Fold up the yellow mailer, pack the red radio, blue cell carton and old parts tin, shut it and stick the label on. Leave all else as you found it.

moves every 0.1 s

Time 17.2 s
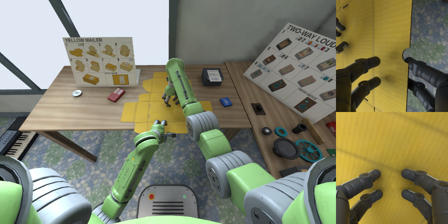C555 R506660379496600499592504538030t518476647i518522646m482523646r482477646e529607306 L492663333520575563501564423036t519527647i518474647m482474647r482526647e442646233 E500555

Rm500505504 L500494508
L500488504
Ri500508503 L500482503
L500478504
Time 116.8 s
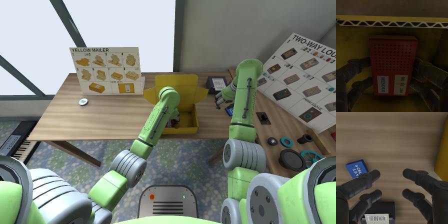C556 R574641357500599515400500499034t518475646i518525647m482525647r482475647e556605277 L500669350500599515400500499055t518535646i518464646m482464646r482535646e464621273 E500555

hold
L499500499
hold
R501500499t500497500i500503500m500503500r500497500 Lt500473492i500541485m500540485r500460485
R513503497500498500500t500491500i500509500m500509500r500491500 Lt500490498i500515497m500515497r500485497
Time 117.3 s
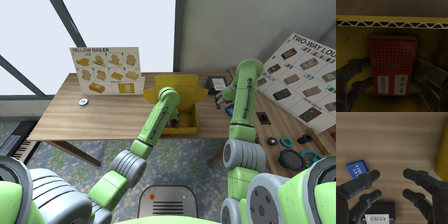C556 R575641357500599515400500498037t518473646i518526647m482526647r482474647e556605277 L500669350500599516400500499055t518535646i518464646m482464646r482535646e464622273 E500555

R528508494500495500500t500486500i500514500m500514500r500486500 Lt500501500i500500501m500500501r500500501
R543513491500492500500t500483500i500518500m500518500r500483500 L500497499t500501500i500499500m500499500r500501500
R554516490500491500500t500486500i500515500m500515500r500485500 L500491499t500502500i500499500m500499500r500502500
R558518489500491499500i500510500m500510500 L500478500t500502500i500499500m500499500
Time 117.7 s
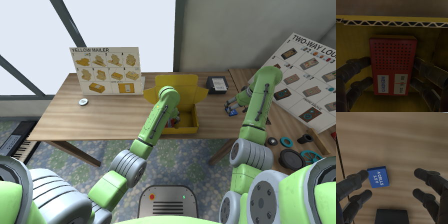C556 R595647353497599514401499486073t518455646i518544647m482544647r482456647e563608278 L500666350500599516400500499061t518538646i518462647m482461647r482538647e464621273 E500555

R556517489500490499500 L499464500t500505500i500495500m500495500r500505500
R547514490500492499500e523509505 L498455499t500505500i500494500r500506500
R534510493501494499500 L496453499i500495500r500505500
R518504496 L486461501499499500500i500498500
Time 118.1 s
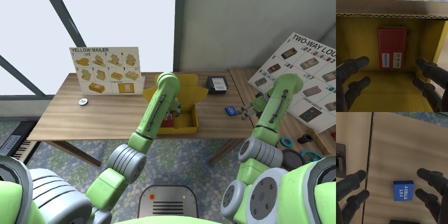C556 R614653349495599513403499475077t518453646i518546647m482546647r482454647e573611280 L498647350500599516400500499070t518543646i518457647m482457647r482543647e465613275 E500555

L473472503499498500500
R498499499 L459487505499497500500
L448499506500496500500
L443504507500496500500
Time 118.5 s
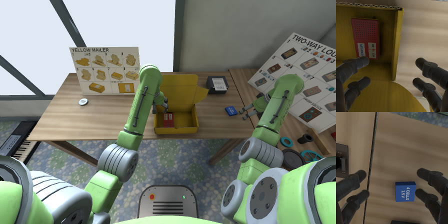C556 R614653349496599514403500475077t518453646i518546647m482546647r482454647e573611280 L483643353500599516400501494071t518543646i518456647m482457647r482543647e459610275 E500555

L443504507499496501500
Re500499501 L443505507499495501500e483507504
L442505507500495501500
L442505508500496501500
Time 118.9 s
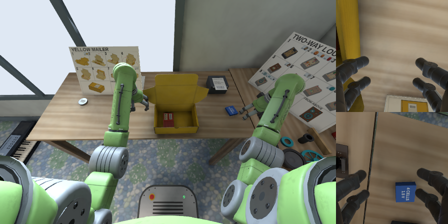C556 R614653349496599514403500475077t518453646i518546647m482546647r482454647e573610279 L454644357498599514401500487071t518543646i518456647m482457647r482543647e451611276 E500555

L442505507500496500500
L442505507500495500500
L443505507501495501500
L443505508501496501500
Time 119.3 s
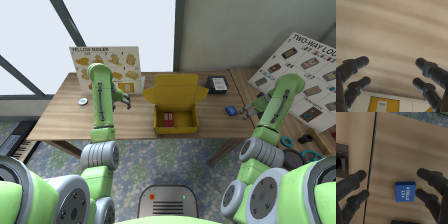C556 R614653349496599514403500475077t518453646i518546647m482546647r482454647e574610279 L429647361498599514402501480071t518543646i518456647m482457647r482543647e443612280 E500555

L442505508500496501500
L442505507500496501500
L443505507501496501500
L443504508501495501500
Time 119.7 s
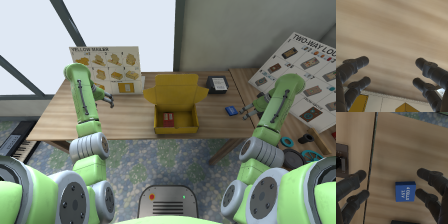C556 R614652349496599514403500475077t518453646i518546647m482546647r482454647e574610279 L404650365497599513403501474071t518543646i518456647m482457647r482543647e433611286 E500555

L443504508500495501500
L444505507501496501500
L446504507501496501500
L455503506501496501500
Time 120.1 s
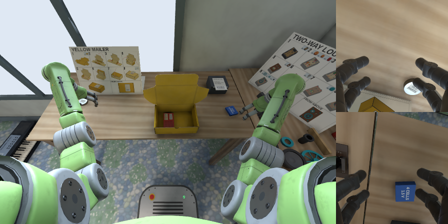C556 R614652349497599514403500475077t518453646i518546647m482546647r482454647e574610279 L380652368497599512405501468071t518543646i518456647m482457647r482543647e420606294 E500555

L468502504
L484500502
Le497503504
L501498500
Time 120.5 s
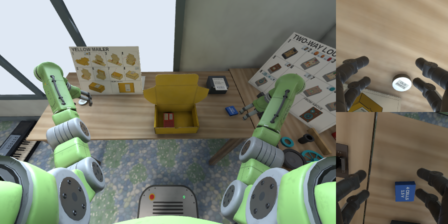C556 R614652349497599514403500475077t518453646i518546647m482546647r482454647e574610279 L373652369496599513406501467071t518543646i518456647m482457647r482543647e415604296 E500555

L501500500500499501500
L501500500
hold
hold
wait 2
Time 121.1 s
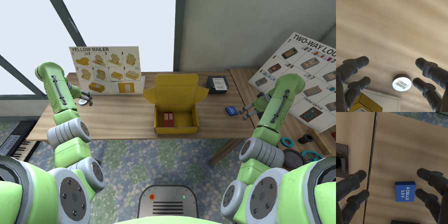C556 R614652349497599514403500475077t518453646i518546647m482546647r482454647e574610279 L373653370495599513406500466071t518543646i518456647m482457647r482543647e416605296 E500555

L501498498
hold
L501499499
hold
hold
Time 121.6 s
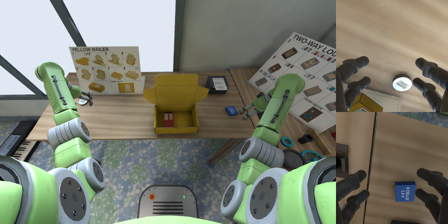C556 R614652349497599514403500475077t518453646i518546647m482546647r482454647e574610279 L374652369495599513406500466071t518543646i518456647m482457647r482543647e416605296 E500555

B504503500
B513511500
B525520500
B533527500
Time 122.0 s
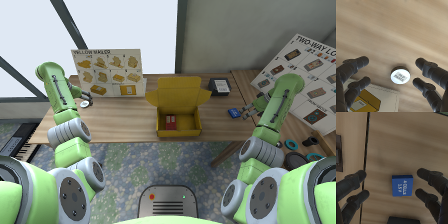C555 R613652351496599514403500475077t518453646i518546647m482546647r482454647e574610280 L373651371495599514406499466071t518543646i518456647m482457647r482543647e415605297 E500555

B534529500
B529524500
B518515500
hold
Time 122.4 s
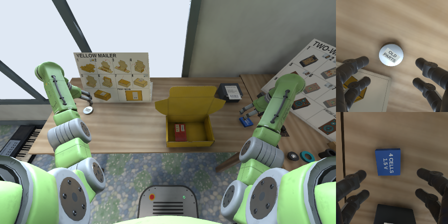C556 R616652347497599513403501475077t518453646i518546647m482546647r482454647e577610276 L375654368496599512406500466071t518543646i518456647m482457647r482543647e419604293 E500555

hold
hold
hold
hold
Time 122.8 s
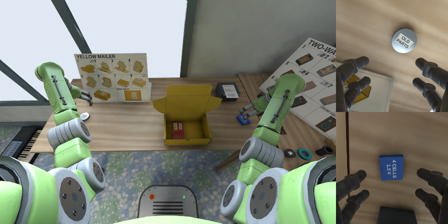C555 R614653350496599514403500475077t518453646i518546647m482546647r482454647e573610280 L373652370495599513406500466071t518543646i518456647m482457647r482543647e415605298 E500555

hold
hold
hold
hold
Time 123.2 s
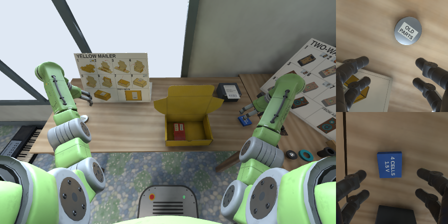C556 R614652349497599514403500475077t518453646i518546647m482546647r482454647e574610279 L374652369495599513406500466071t518543646i518456647m482457647r482543647e416605296 E500555

hold
R502507500500499500500 L499502491t500505501i500496500m500495500r500505500
R502515500 L497506482
R502519499500499500500 L496509474t500504500i500496500
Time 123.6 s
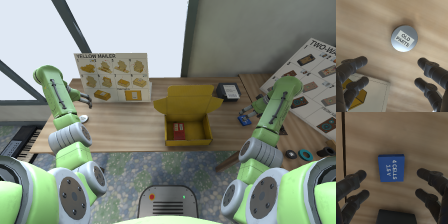C556 R615657349496599513403500474077t518453646i518546647m482546647r482454647e574612279 L373654364495599513406500466078t518547647i518454647m482453647r482547647e416607293 E500555

R502522499500499500500 L495511469
R501523499 L495514473
R500522499 L497518482
R500518500 L498521492
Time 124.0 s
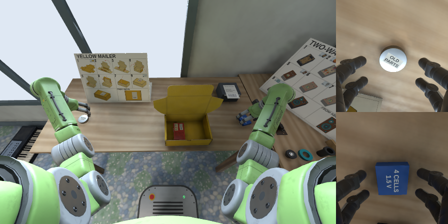C556 R615667350496599513404500473077t518453646i518546647m482546647r482454647e574616279 L371661355495599513406500466080t518548646i518452647m482452647r482548647e418614286 E500555

R500513501 L499523499
R499506500 L499519501
R499501499 L500514500
L501507499
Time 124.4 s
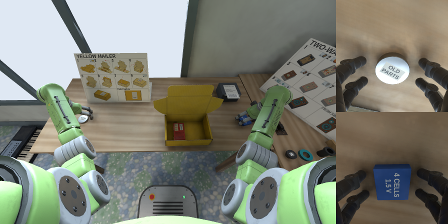C556 R615669350496599513404500473077t518453646i518546647m482546647r482454647e574617279 L370669355495599513406500466080t518548646i518452647m482452647r482548647e418617285 E500555

Ri500501500
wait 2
Rt500503500i500498500m500498500r500502500 Lt500496500i500502500m500502500r500497500
Rt500505500i500495500m500495500r500505500 Lt500494500i500505500m500504500r500495500
hold
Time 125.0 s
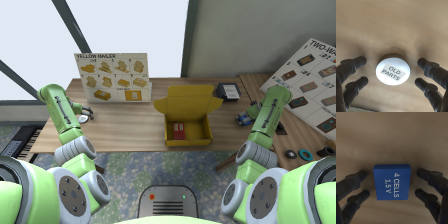C556 R615669350496599513404500473075t518456646i518546646m482545647r482455647e574617279 L371669355495599513406500466076t518545646i518454647m482453647r482546647e418617285 E500555

Rt500505500i500495500m500495500r500505500 Lt500495500i500505500m500504500r500495500
Rt500505500i500495500m500495500r500505500 Lt500495500i500505500m500505500r500495500
Rt500505500i500495500m500495500r500505500 Li500505500r500495500
Rt500505500i500495500m500495500r500505500 Lt500495500i500505500m500505500r500495500
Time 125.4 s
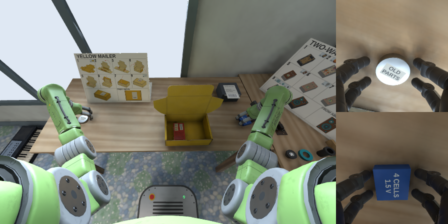C556 R615669350496599513404500473065t518462646i518542646m482539647r482461647e574617279 L371669355495599513406500466064t518539646i518459647m482458647r482540647e418617285 E500555

Rt500505500i500495500m500495500r500505500 Lt500495500i500505500m500505500r500495500
Rt500505500i500495500m500495500r500505500 Lt500495500i500505500m500505500r500495500
Rt500505500i500495500m500495500r500505500 Lt500495500i500505500m500505500r500495500
Rt500505500i500495500m500495500r500505500 Lt500495500i500505500m500505500r500495500
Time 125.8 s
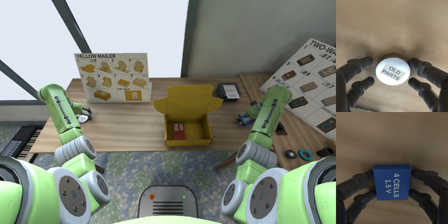C556 R615669350496599513404500473056t518467647i518538646m482534647r482466647e574617279 L371669355495599513406500466054t518533646i518464647m482464647r482535647e418617285 E500555

Rt500499500i500495500m500499500r500505500 Lt500495500i500505500m500505500r500495500
Ri500495500r500500499 Lt500495500i500505500m500505500r500495500
Rt500501500i500499500r500501499 Lt500495500i500505500m500506500r500495500
Rt500516497i500480496m500478495r500521495 Lt500495500i500505500m500506500r500495500
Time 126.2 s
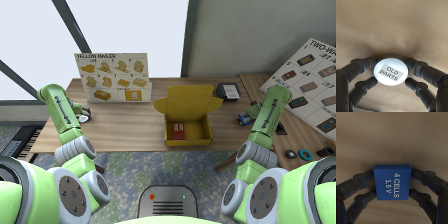C556 R615669350496599513404500474053t518467647i518536646m482535647r482466647e574617279 L371669355495599513406500466043t518528646i518468647m482469647r482529647e418617285 E500555

Rt500529491i500462487m500460485r500540485 Lt500501500i500505500m500501500r500495500
Rt500537484i500449476m500448474r500551474 Lt500499500i500502500m500502500r500499500
Rm500449473 Lt500486495i500520494m500522493r500480493
Lt500471489i500538484m500540483r500463483
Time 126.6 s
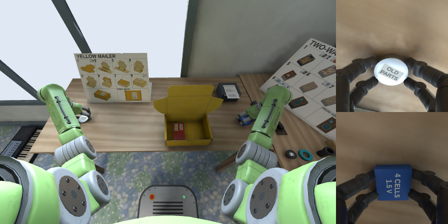C556 R615669350496599513404500473047t518471646i518534646m482533647r482470646e574617279 L371669355495599513406500466040t518527646i518471647m482471647r482527647e418617285 E500555

Rr500548475 Lt500464482i500549473m500550472r500452472
Rm500449474 Lr500454474
Lm500544475r500457476
L500503498
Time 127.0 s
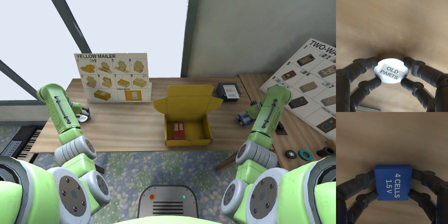C556 R615669350496599513404500474047t518471646i518534646m482533647r482470646e574617279 L370668356495599514406500466036t520524645i518472646m482475646r482522645e418617285 E500555

hold
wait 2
R500490499 L501493497
R500480498 L501482497500500500500
R495470499501501500500 L503467501503499501500
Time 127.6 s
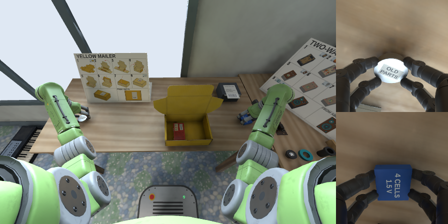C556 R615665349496599513404500473047t518471646i518534646m482533647r482470646e574616279 L371665355495599514406500466036t520524645i518472646m482475646r482522646e418616284 E500555

R488464499501503500500 L507458504506498503500
R476463501501507500500 L513454511513497506500
R464466504502510501500 L518453518518495508500
R457468506502511501500 L521454521521494509500
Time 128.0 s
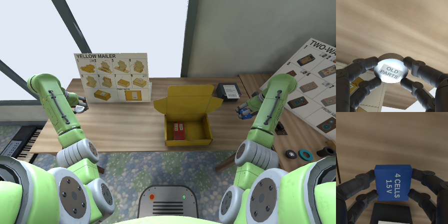C556 R605650351498599516401501483047t518471646i518534646m482533647r482470646e568611277 L376645360485594531408498461036t520524645i518472646m482475646r482522646e424615281 E500555

R456470507502511501500 L521456522522495509500
R463476506502509501500 L517463518519496508500
R473482504501507501500 L512473513514497506500
R485489502500504501500 L507485507508498503500
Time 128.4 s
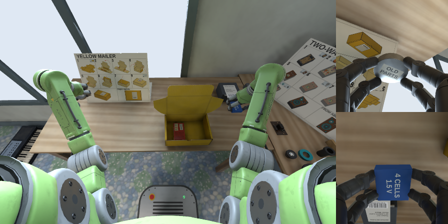C556 R590640354500598519400501497047t518471646i518534646m482533647r482470646e562606275 L383629369472579554411499455036t520524645i518472646m482475646r482522646e431619277 E500555

R495496500
R499499499500500501500
hold
L500499499t498467484i501548474m501545475r501458475
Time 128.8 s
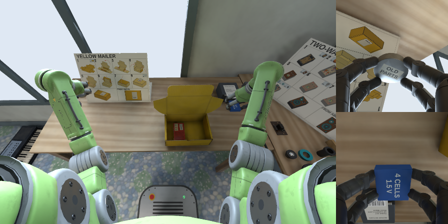C556 R588639354500598519400500498047t518471646i518534646m482533647r482470646e561605275 L384628370471578555411500454036t520524645i518472646m482475646r482522646e431619277 E500555

Li501548474m501545475r501458475
Li501548474m501545475r501458475 B498498500
Li501548474m501545474r501458475 B490490500
Li501548474m501545474r501458475 B479479500
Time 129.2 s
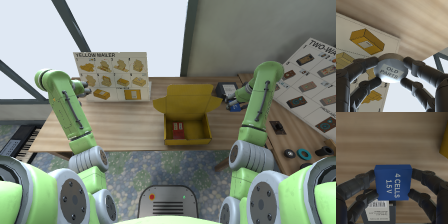C556 R589639353500598518400501498047t518471646i518534646m482533647r482470646e562605274 L384629369472579555411500454036t520524645i518472646m482475646r482522646e432619276 E500555

R504499496 Li502548474m502545474r502458475 B470469500
Li502548474m502545474r502458475 B463463500
R504499496501500501500 Li502548474m502545474r502458475 B460460500
Li502548474m502545474r502458475 B461460500
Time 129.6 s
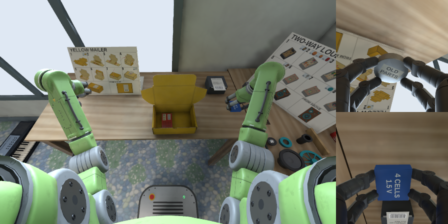C555 R588639354499598520400500498047t518471646i518534646m482533647r482470646e558606278 L384627370471578556411500454036t520524645i518472646m482475646r482522646e428620279 E500555

Li502548474m502545474r502458475 B466465500
Li502548474m502545474r502458475 B473473500
Li502548474m502545474r502458475 B482482500
Li502548474m502545474r502458475
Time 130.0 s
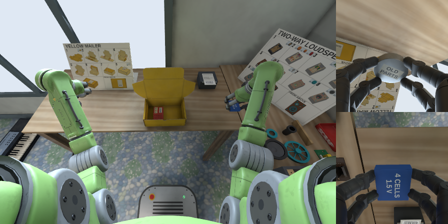C555 R587639355499598520400499498047t518471646i518534646m482533647r482470646e559606277 L383627371471578556411500454036t520524645i518472646m482475646r482522646e429619279 E500555

Li502548474m502545474r502458475
Li502548474m502545474r502458475
Li502548474m502545474r502458475
Li502548474m502545474r502458475
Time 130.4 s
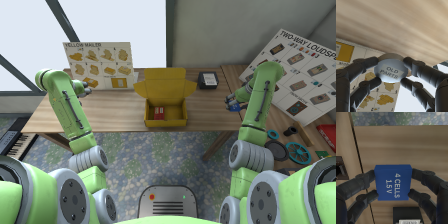C556 R588639354500598519400500498047t518471646i518534646m482533647r482470646e562605275 L384628370472578555411500454036t520524645i518472646m482475646r482522646e432619276 E500555

Li502548474m502545474r502458475
Li502548474m502545474r502458475
Li502548474m502545474r502458475
Li502548474m502545474r502458475
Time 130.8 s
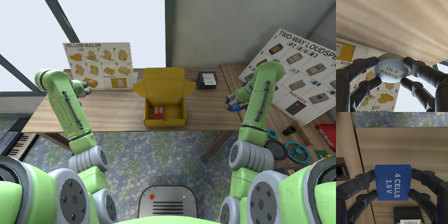C556 R588639354499598519400500498047t518471646i518534646m482533647r482470646e561605276 L383628370471578555411500454036t520524645i518472646m482475646r482522646e431619277 E500555

Li502548474m502545474r502458475
R498499499 Li502548473m503545474r503458475
R487499500e495505501 Li503548473m503545474r503458475e500499501
R472500502e490506500 Li503548473m503545474r503458475
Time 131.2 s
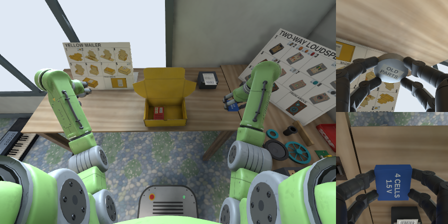C556 R584638355499598519400500498047t518471646i518534646m482533647r482470646e560606275 L384627370471578555411500454036t520524645i518472646m482475646r482522646e431619277 E500555

R456501504e484504498 Li503548474m503545474r503458475
R445500506e481501498 Li503548474m503545474r503458475
R439501507e480500500 Li503548473m503545474r503458475
R439501507e481503504 Li503548473m503545474r503458475e500498500
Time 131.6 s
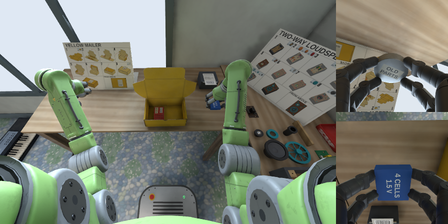C556 R560640358500598519400501499047t518471646i518534646m482533646r482470646e553607275 L384628370471578555411500454036t520524645i518472646m482475646r482522646e432619277 E500555

R439501506e481502506 Li503548473m503545474r503458475
R439501507e480498508 Li503548473m503545473r503458474
R440501507e480496510 Li503548473m503545473r503458474
R440501506e479496511 Li503548473m503545473r503458474
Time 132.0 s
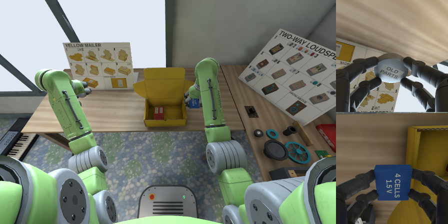C556 R532640362500598519400501499047t518471646i518534646m482533646r482470646e543607278 L384628370471578555411500454036t520524645i518472646m482475646r482522646e432619276 E500555

R440501506e477496513 Li503548473m503545474r503458475
R442501506 Li503548473m503545474r503458475
R452500505 Lt498468484i503548473m503545473r503458474
R466500504 Li503548473m503545473r503458474
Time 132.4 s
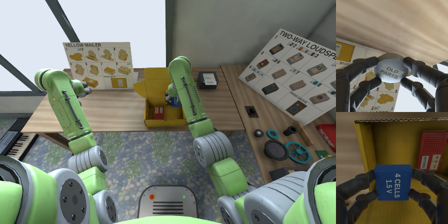C556 R509641365500598519400501498047t518471646i518534646m482533646r482470646e534605283 L384628370471578555411500454036t519524645i518472646m482475646r482522646e432619276 E500555

R483500502 Li503548473m503545473r503458474
R496499499 Li503548474m503545474r503458475
Li503548474m503545474r503458475
Li503548473m504545473r504458474
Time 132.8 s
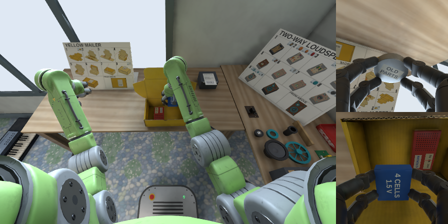C556 R506641365500598519400500498047t518471646i518534646m482533646r482470646e532604284 L384628370471578555411500454036t519524645i518472646m482475646r482522646e432618276 E500555

Li504548473m504545473r504458474
Li504548473m504545473r504458474
R501499500 Li504548473m504545473r504458474
R502499500 Li504548473m504545473r504458474
Li504548473m504545473r504458474
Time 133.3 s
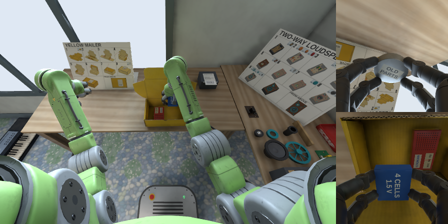C556 R506641365500598519400500498047t518471646i518534646m482533646r482470646e532604284 L384628370471578555411500454036t519524645i518472646m482475646r482522646e432618276 E500555

Li504548473m504545473r504458474
Li504548473m504545473r504458474
Li504548473m504545473r504458474
R501505500 Li504548473m504545473r504458474
R501516504 Li504548473m504545473r504458474
